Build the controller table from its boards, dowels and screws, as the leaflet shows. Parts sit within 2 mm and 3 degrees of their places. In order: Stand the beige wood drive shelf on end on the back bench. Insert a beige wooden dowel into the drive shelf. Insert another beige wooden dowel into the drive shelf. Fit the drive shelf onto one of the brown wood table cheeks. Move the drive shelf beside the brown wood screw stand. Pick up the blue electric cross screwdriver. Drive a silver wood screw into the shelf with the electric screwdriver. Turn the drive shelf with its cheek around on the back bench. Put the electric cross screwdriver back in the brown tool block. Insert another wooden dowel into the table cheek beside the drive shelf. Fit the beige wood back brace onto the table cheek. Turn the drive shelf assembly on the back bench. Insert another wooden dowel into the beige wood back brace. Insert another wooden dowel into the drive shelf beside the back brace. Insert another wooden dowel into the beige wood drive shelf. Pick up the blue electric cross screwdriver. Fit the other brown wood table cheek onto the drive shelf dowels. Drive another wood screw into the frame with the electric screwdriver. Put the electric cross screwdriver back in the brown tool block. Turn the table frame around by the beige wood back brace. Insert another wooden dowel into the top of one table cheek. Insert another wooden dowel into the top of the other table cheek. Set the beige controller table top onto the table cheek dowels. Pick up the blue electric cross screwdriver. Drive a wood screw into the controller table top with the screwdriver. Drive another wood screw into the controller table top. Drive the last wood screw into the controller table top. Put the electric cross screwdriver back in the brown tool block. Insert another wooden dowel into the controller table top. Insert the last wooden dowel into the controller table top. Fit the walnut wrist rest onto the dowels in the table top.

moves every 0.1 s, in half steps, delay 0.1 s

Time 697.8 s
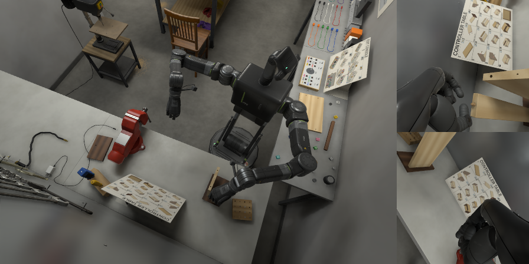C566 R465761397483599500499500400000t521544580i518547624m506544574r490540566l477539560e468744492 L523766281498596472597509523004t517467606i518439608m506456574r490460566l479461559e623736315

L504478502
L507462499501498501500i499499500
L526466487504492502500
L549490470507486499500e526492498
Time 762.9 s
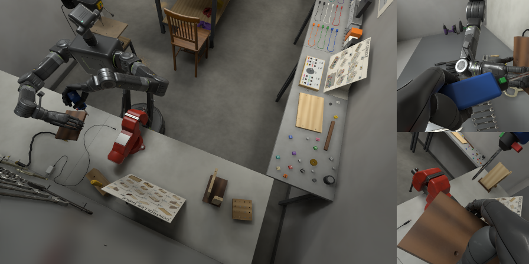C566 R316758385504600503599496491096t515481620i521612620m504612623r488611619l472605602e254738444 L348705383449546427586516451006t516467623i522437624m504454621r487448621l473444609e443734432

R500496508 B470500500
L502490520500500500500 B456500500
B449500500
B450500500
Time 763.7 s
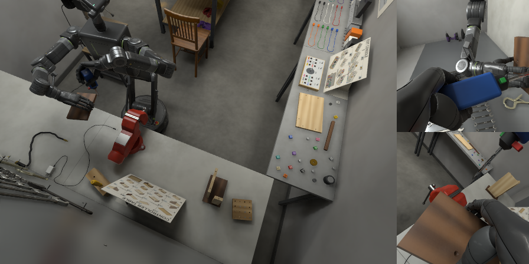C566 R325757416504600502600497491096t515481620i521612620m504612623r488611619l472605602e262739473 L358704415449546427586516451006t516467623i522437624m504454621r487448621l473444609e451734461

B502504499
B502508498
Rt499508502m501494501r500493502 B501511499
B500515499
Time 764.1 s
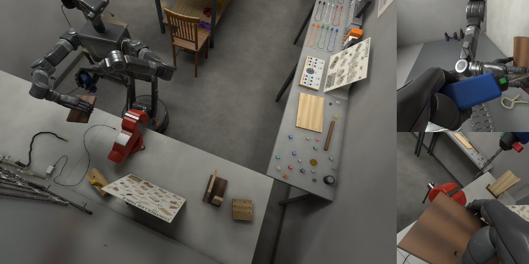C566 R325759412504600504599497490096t515481620i521612620m504612623r488611619l472605602e264738473 L357706410449547428585516451007t516467623i522437624m504454621r487447621l473444609e452735460

B500518498
B501521496
B502524496
B503527496
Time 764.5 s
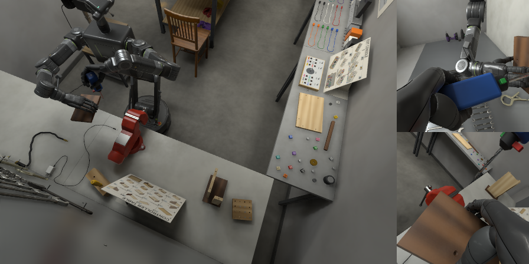C566 R332758412504600503599497490096t516481620i521612620m505612623r488611619l472605602e270738471 L365705410449546428585516450007t516467623i522437624m504454621r487447621l473444609e459735458

B503530496
Rt496508502 B503534495
B502537494
B502539494
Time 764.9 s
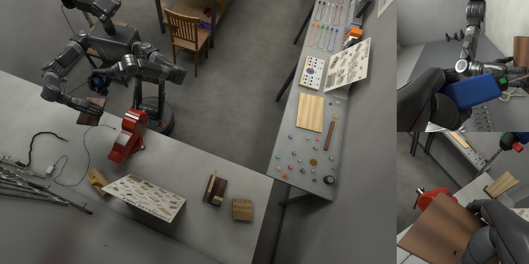C566 R342758406504600504599497488096t516481620i521612620m505612623r488611619l472605602e282738467 L374705404448547429584516449007t516467623i522437624m504454621r487447621l473444609e470735451

B503541494
R497496503 B504544494
B504546493
B504549493
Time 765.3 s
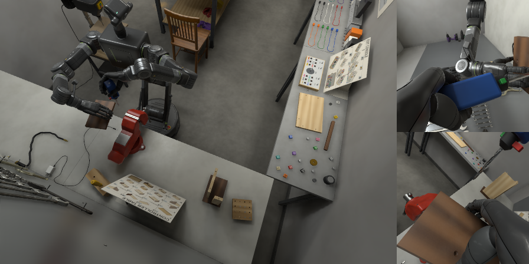C566 R357758401504600503599497487096t516481620i521612620m505612623r488611619l472605602e297738462 L389705398447546429584516447007t516467623i522437624m504454621r487447621l473444609e485735443

B504551493
B504552493
B504555492
Li498516495m500501500 B504555492
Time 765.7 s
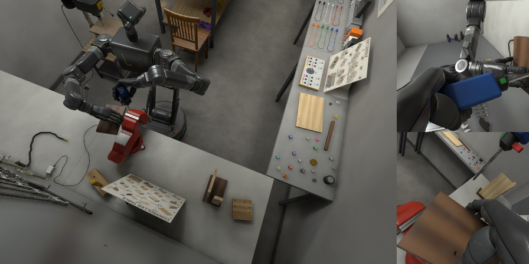C566 R375758392504600503599497485096t515481620i521612620m505612623r488611619l472605602e317738455 L407705389445547431582516446007t516467623i522437624m504454621r487447621l473444609e504735432

B504558491
B504558491
B505560491
B505562491
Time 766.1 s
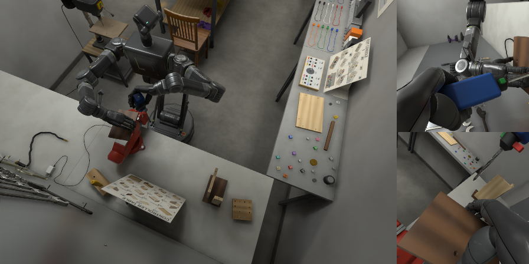C566 R395758383504600503598497482096t515481620i521612620m505612623r488611619l472605602e338738448 L427705378443547432581516444007t515467623i520437624m504454622r487447621l473444609e525735419

B505562491
B505562491
B505562491
B505563491
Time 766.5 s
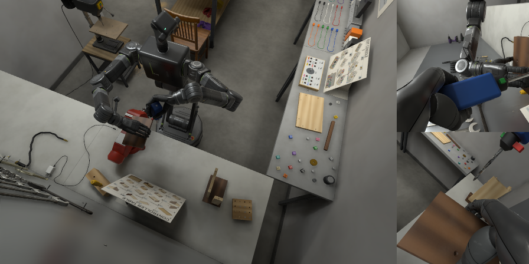C566 R416758372504600503598497479096t515481620i521612620m505612623r488611619l472605602e361738438 L448705366441547434579516441007t515467623i520437624m504454622r487447621l473444609e547735405

B505563491
B505564490
B505562490
B505562491
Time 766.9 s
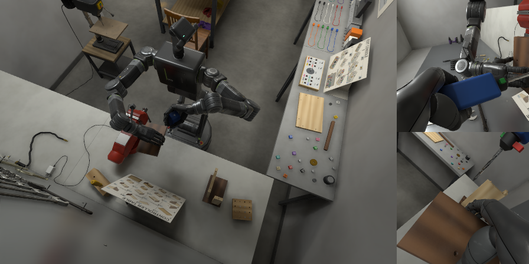C566 R437758360504600503597497476096t515481620i521612620m505612623r488611619l472605602e384738428 L469705354439547435578516439007t515467623i520437624m504454622r487447621l473444609e569734389

B504562492
B504561491
B505560491
B505560491
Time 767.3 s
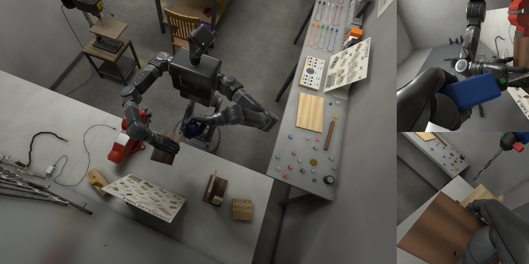C566 R458758348504600503596497474096t515481620i521612620m505612623r488611619l472605602e406738417 L489705341438547437576516437007t515467623i520437624m504454622r487447621l473444609e590734373

B504559492
B504556492
B505554492
B504553492
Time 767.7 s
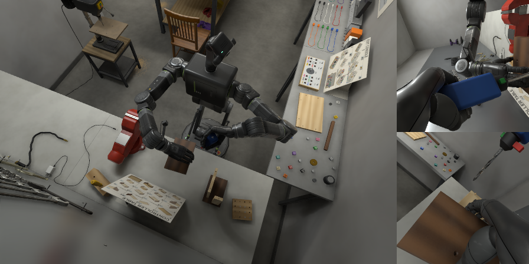C566 R477758336504600503596497471096t515481620i521612620m505612623r488611619l472605602e427738407 L508705328436547439574516435007t515467623i520437624m504454622r487447621l473444609e610734358

B504550492
B504549493
B504546493
B503544494
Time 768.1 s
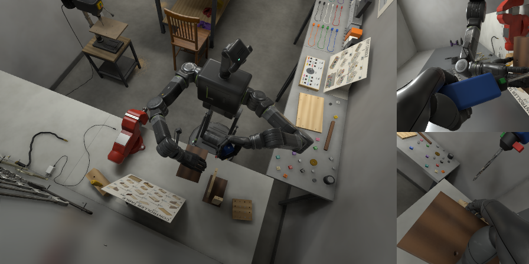C566 R493758325504600503595497469096t515481620i521612620m505612623r488611619l472605602e445738397 L524705317435547440573516433007t515467623i520437624m504454622r487447621l473444609e626734344

B503542494
B503540494
B503536494
Rt496508502i501491504m499493502r501493502 B502533495
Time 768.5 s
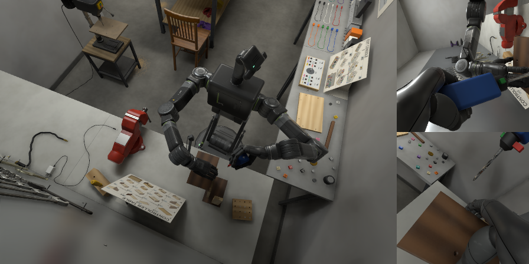C566 R507758316504600503594497467096t515481620i521612620m505612623r488611619l472605602e460738388 L537705307434546442571516432007t515467623i520437624m504454622r487447621l473444609e640734332

B502531496
B502528496
B502525496
B502522497
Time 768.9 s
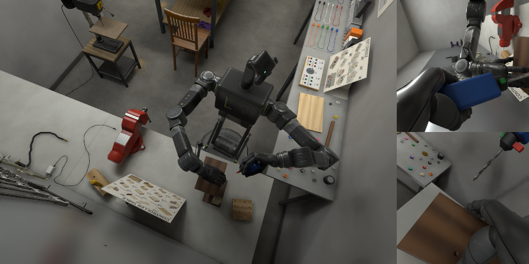C566 R516758309504600502594497466096t515481620i522612621m503611623r488611619l472605602e470738382 L547705299433547442570516431007t515467623i520437624m504454622r487447621l473444609e650734323

B501518498
Ri499491503m501494501 B501515498
B501512498
B501508498
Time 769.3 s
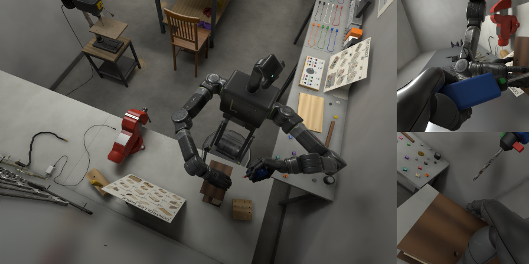C566 R522758304504600503594497465096t515481620i522612621m504611623r488611619l472605602e477738378 L553705294432547443570516430007t515467623i520437624m504454622r487447621l473444609e656734318

B500505499
hold
hold
hold
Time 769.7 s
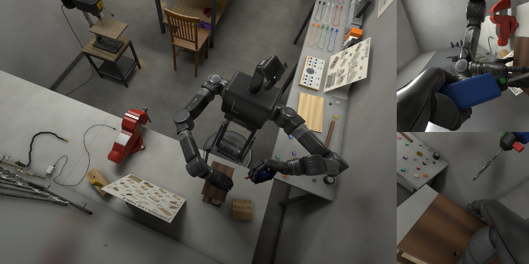C566 R524758303504600502594497465096t515481620i521612621m504611623r488611619l472605602e479738377 L554705293432547443570516430007t515467623i520437624m504454622r487447621l473444609e658734316

hold
hold
R501498501t498508502i500492503r500493502
R504508502501498499500
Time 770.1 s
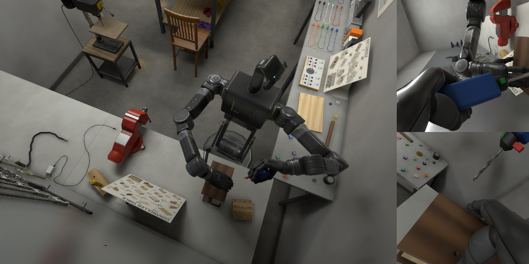C566 R524758303504600502594497465096t515481620i521612621m504611623r488611619l472605602e479738377 L554705293432547443570516430007t515467623i520437624m504454622r487447621l473444609e658734316

R506520500506498497500
R507524499506496497500
R507522496504496499500 Lt500474490m501502499
R504510499
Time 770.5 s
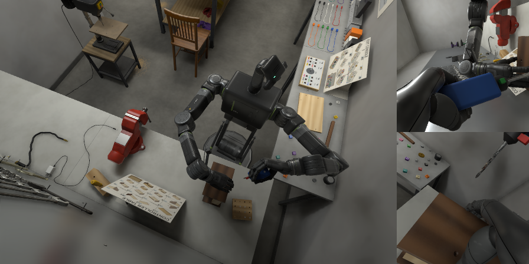C566 R525762303506600506594497466096t515481620i521612621m504611623r488611619l472605602e481740375 L554705293432547443570516430007t515467623i520437624m504454622r487447621l473444609e658734316

hold
R500496506500500500500
hold
hold
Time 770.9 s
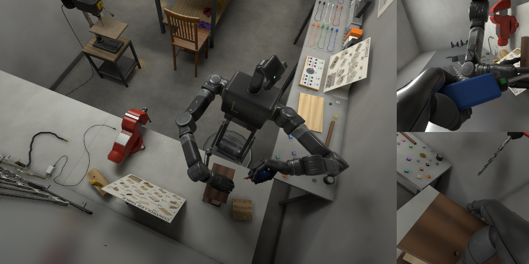C566 R526764302506600507594497467096t515481620i521612621m504611623r487611619l472605602e482741375 L554705293432547443570516430007t515467623i520437624m505454622r487447621l473444609e658734316

R498504504
R498512504
R497514506
R498508504
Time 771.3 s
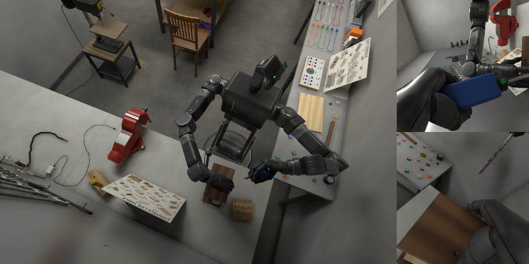C566 R526765302506600507594497467096t515481620i521612621m504611623r487611619l472605602e482742375 L554705293432546443570516430007t515467623i520437624m505454622r487447621l473444609e658734316

R498504504
R500504506
R500506506
R498506504
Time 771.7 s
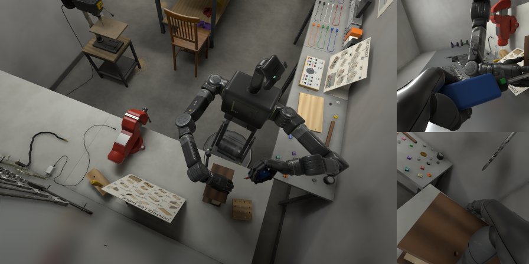C566 R525767302506600507594497467096t515481620i521612621m504611623r487611619l472605602e481744375 L554705293432547443570516430007t515467623i520437624m505454622r487447621l473444609e658734316

hold
hold
R498504504
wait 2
R498510504t497517504i499487504m501491501r501492503
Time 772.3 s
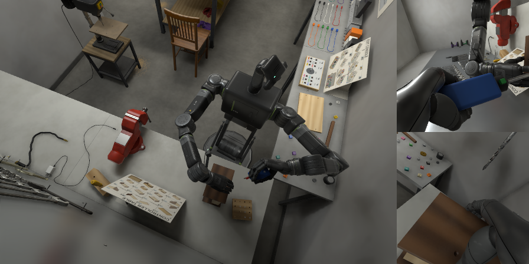C566 R526768302506600507594497467096t515481620i521612621m504611623r487611619l472605602e481744375 L554705293432546443570516430007t515467623i520437624m505454622r487447621l473444609e658734316

R498516504t497527505i499481505m501488501r501491503
R498522504t497528505r501490503
R498526504501498499500r501489503
R498530504t498528505m501488502 Lt501474489i500516495
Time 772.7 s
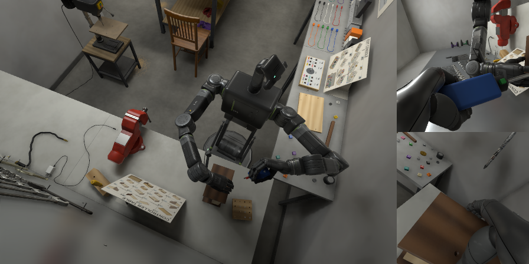C566 R526769302506600506594496467096t515481620i520612621m504611623r487611620l472605602e481745375 L554705294432546443570516430007t515467623i520437624m505454622r487447621l473444609e658734316

R498534504t501534505i500479505m500490501r500494502
R498538504
R498540504
R500536503
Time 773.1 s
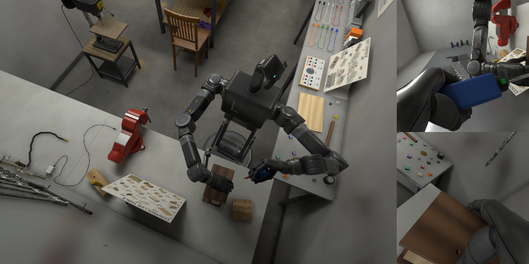C566 R525770302507600506595496468096t516484621i520615619m504613622r487613619l472605602e481746375 L554705294432546443570516430007t515467623i521438624m505454622r487447621l473444609e658735316

hold
hold
R503522503t499526504i500479507m500489503r501492502 L504510493499498499500t501478493i499512497m500501500
R503512503t499521504i500481507m500490503r501493502 L507528485496496498500t500481494i500510497m499500500r500502499
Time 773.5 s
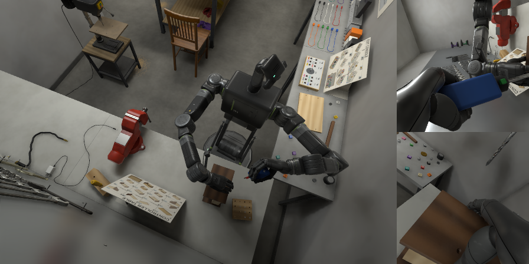C566 R525771302507600506595495468096t517484621i520616619m504614621r487614619l472605602e481746375 L554705294432546443570516430007t515467623i521438624m505454622r487447621l473444609e658735316

R503504503t499518503i501483506m500491502r501494502 L512556475496494498500t500483495i500509498
R503500503t498513503i500487505m500493502r500496501 L518580469497492497500t500484495i500509498r500501500
R501500504t499504502i500496502m500498501r500499501 L519596468497492494500t499486496i499508498m500499500
Rt499500500i500501499m500501499r500501500 L518598469497492494500
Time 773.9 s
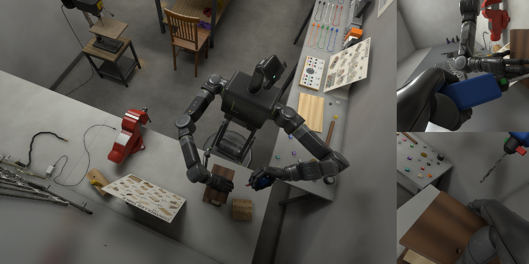C566 R526770302508599507595495468096t517483621i520616619m504614622r487614618l472605602e481746375 L558719287436546439573513433008t515468623i522437625m504453622r487447621l473444609e663740318

R497500506t500501500i500502499m500502499r500502499l500502499 L515602469497492494500t499487497e538528525
Rt500501499i500502498m500502498r500502498l500503498 L514602471499492493500t499488497i500508498m500499501r500501500e538522525
Rt500500499i500502498m500503498r500503498l500503498 L514604471499492493500
R501494504t500496498i500505496m500505496r500506496l500507495 L514604471500492494500
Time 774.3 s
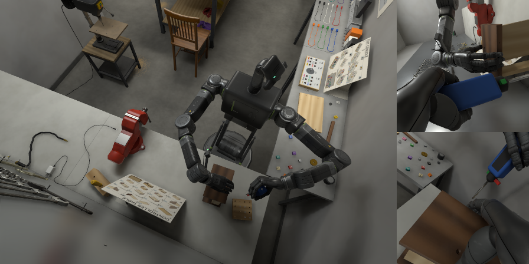C566 R525770302507600507595496468096t517481619i520618617m504616620r487616617l472606601e481746375 L561741280441547434578509437009t515469623i521437624m504452622r487447621l473444609e671746323

R501478504t499488492i500508494m500509493r500508494l499512490 L513604473499490493500i500507499
R500458503t498487491i500505496m500506495r500507494e508468500 L512604475500490492500
R496442507499504501500t497493494r501504496 L510604479500490492500
R490434515500508503500t499499498i501499500l500504496 L509604480500490492500t499489497i499508498
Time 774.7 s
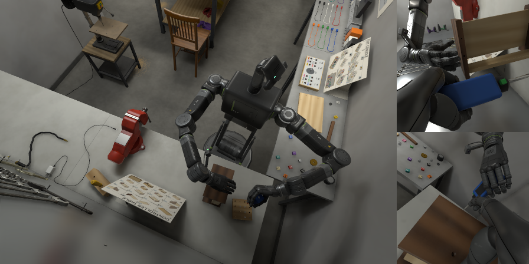C566 R526765302506600507595496468096t515469611i520625612m504624614r487625610l471616594e481743375 L564764273448550430582505443010t515469623i522436625m504451623r487446622l473444609e675751326

R474434533500518506500t500501501l499504496 L507602485500490492500
R455440554497528508500r500499500l499504496 L505594487499490493500
R436458572495534510500 L503572494499492493500
R426474581497534508500e414492584 L501546501
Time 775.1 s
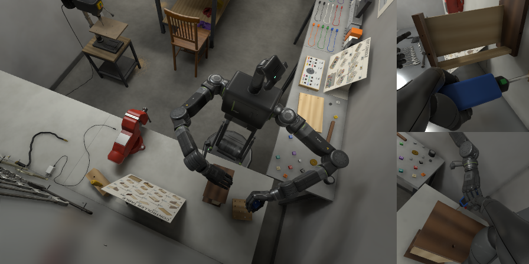C566 R519753310502600505589500454096t515469612i521624612m504624614r488625610l471620590e475736381 L566785269456552427586501449010t515469623i521436625m504451623r487446621l473444609e675755327

R421490583497534508500e421494588 L500520503
R423500581497532508500
R423506581497532508500
R421508580496532507500
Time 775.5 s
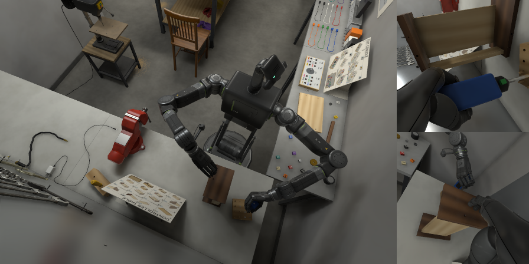C566 R502751326497600502574504433096t515469612i521624612m504624614r488624610l471620589e457736399 L566790268457552426586500450010t515469623i521436625m504451623r487446621l473444609e675757327

R421512580496532507500
R420514581497532506500e460510606
R420514581497532506500e469508607 Le497494497
R420514581496532507500e476514611
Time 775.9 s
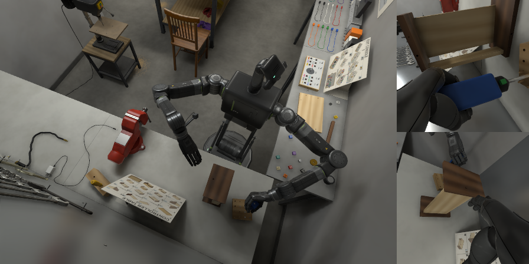C566 R485754342492600500556504417096t515469612i521624612m504624614r488624610l471620589e446739421 L566790268457552426586500450010t515469623i521436625m504451623r487446621l473444609e675757327

R423514581496532507500e484516609
R423514581496534507500e493514609
R423514581496536507500
R426516581496534504500
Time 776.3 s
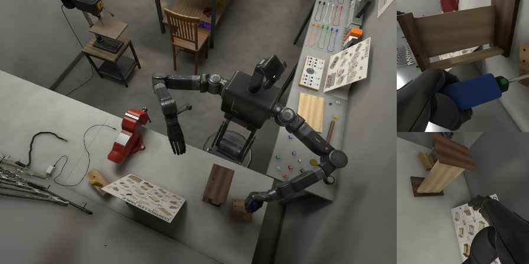C566 R468757359487599499534503406096t515469612i521624612m504624614r488624610l471620589e443742445 L566790269457552426586499450010t515469623i521436625m504451623r487446621l473444609e675756327

R430514577496532504500
R440512568496530504500
R455508551498524504500
R469506535500516503500
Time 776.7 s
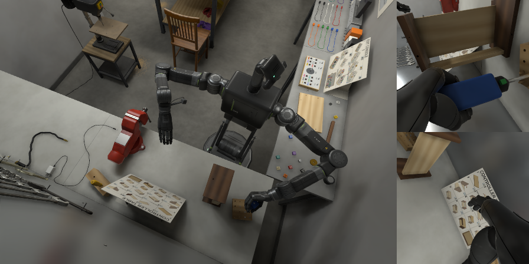C566 R454761374484599498511500401096t515469612i521624612m504624614r488624610l471620589e445745465 L566790269457552426586499450010t515469623i521436625m504451623r487446621l473444609e675756327

R485502517
hold
R500498500500500500500
hold
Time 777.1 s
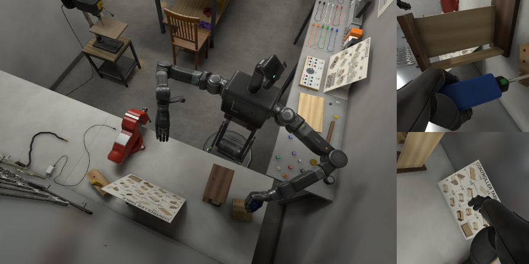C566 R451761377483599499507500400096t515469612i521624612m504624614r488624610l471620589e447746471 L566790269457552426586499450010t515469623i521436625m504451623r487446621l473444609e675756327

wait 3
R501500499 L501498499
hold
L501498499
hold
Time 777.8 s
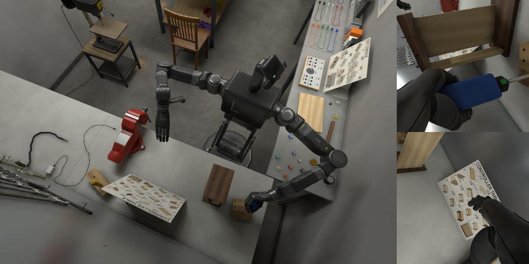C566 R451761376483599499507500400096t515469612i521624612m504624614r488624610l471620589e446746470 L566790268457552426586499450010t515469623i521436625m504451623r487446621l473444609e675756327

hold
hold
L499502501501500501500
L496506501503500503500
L494508500
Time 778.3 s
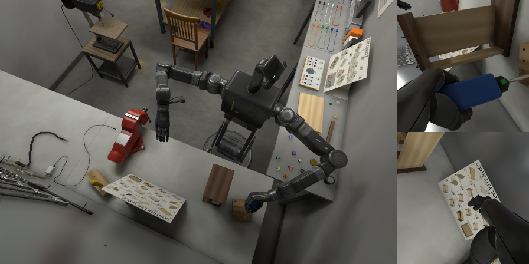C566 R451761376483599499507500400096t515469612i521624612m504624614r488624610l471620589e446746470 L566790268457552426586500450010t515469623i521436625m504451623r487446621l473444609e675756326

L496506498
L499506499
L501508501
Lt501489497i500509497r501502499
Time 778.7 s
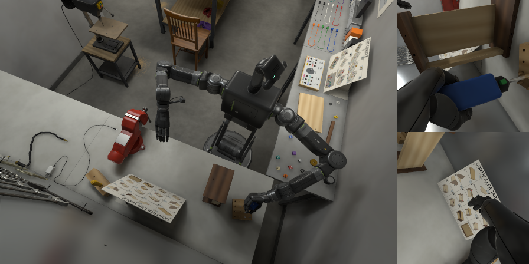C566 R451761376483599499507500400096t515469612i521624612m504624614r488624610l471620589e446746470 L565792268457553427586501450010t515469623i521436625m504451623r487446622l473444609e674757326

hold
hold
hold
hold
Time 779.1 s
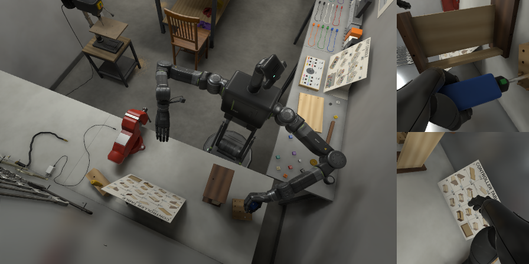C566 R451761377483599499507500400096t515469612i521624612m504624614r488624610l471620589e446746470 L565792268457553427586501450009t515469623i521437624m504451623r488447621l473444609e674757326

hold
hold
Li499507499
hold
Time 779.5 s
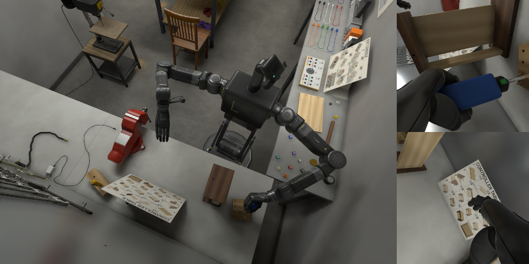C566 R451761377483599499507500400096t515469612i521624612m504624614r488624610l471620589e446746470 L565792268457553427586501450009t515469623i522437624m504451623r488447621l473444609e674757326

hold
hold
hold
hold
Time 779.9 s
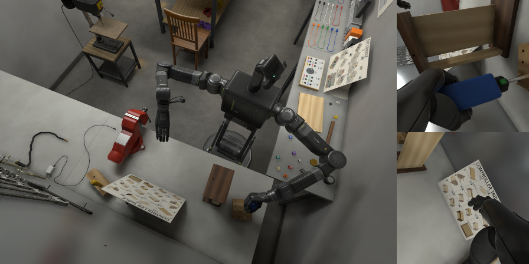C566 R451761377483599499507500400096t515469612i521624612m504624614r488624610l471620589e446746470 L565792268457553427586501450010t515469623i521436625m504451623r488447621l473444609e674757326

hold
hold
hold
hold
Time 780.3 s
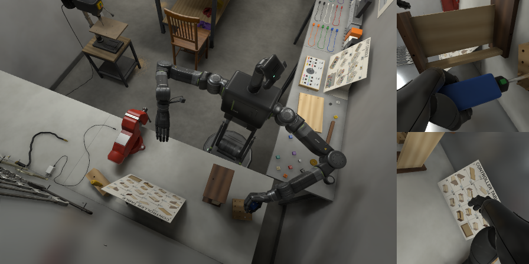C566 R451761377483599499507500400096t515469612i521624612m504624614r488624610l471620589e446746470 L565792268457553427586501450010t515469623i521436625m504451623r488447621l473444609e674757326

hold
hold
hold
hold
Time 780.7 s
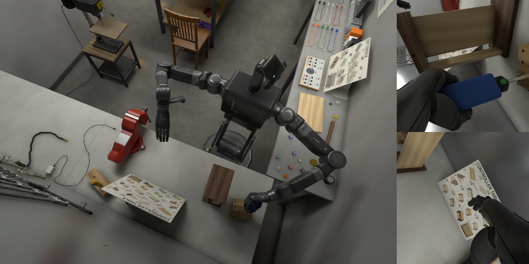C566 R451761377483599499507500400096t515469612i521624612m504624614r488624610l471620589e446746470 L565792268457553427586501450010t515469623i521436625m504451623r488447621l473444609e674757326

hold
hold
hold
hold
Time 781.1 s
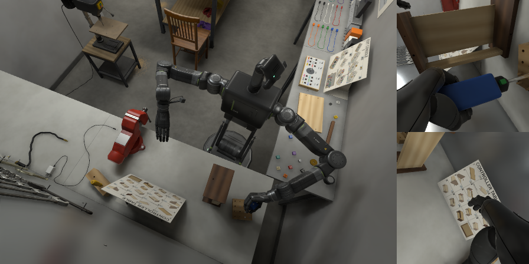C566 R451761377483599499507500400096t515469612i521624612m504624614r488624610l471620589e446746470 L565792268457553427586501450010t515469623i521436625m504451623r488447621l473444609e674757326

hold
hold
hold
hold
